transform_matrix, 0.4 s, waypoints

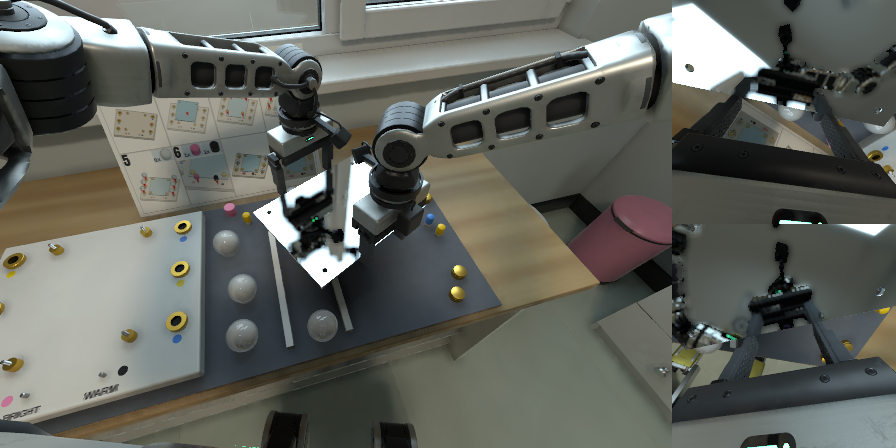R 395 -53 101, -3 -3 -100, 72 -70 0, 72. L 549 103 102, 2 2 -100, -72 70 0, 104. Base. Head 5 52. Camera 115 6 509, 61 5 -79, 8 -100 0
right matrix: 0.696 0.717 -0.030 0.395 0.717 -0.697 -0.026 -0.053 -0.040 -0.003 -0.999 0.101; gripper: 0.072
left matrix: -0.696 -0.717 0.016 0.549 -0.717 0.697 0.020 0.103 -0.025 0.003 -1.000 0.102; gripper: 0.104
base: 0.000 0.000 0.000
head: 0.079 0.907

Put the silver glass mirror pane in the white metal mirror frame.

right matrix: 0.556 0.831 -0.004 0.428 0.831 -0.556 0.001 -0.037 -0.002 -0.004 -1.000 0.099
left matrix: -0.560 -0.828 -0.004 0.538 -0.828 0.560 -0.003 0.127 0.005 0.002 -1.000 0.098
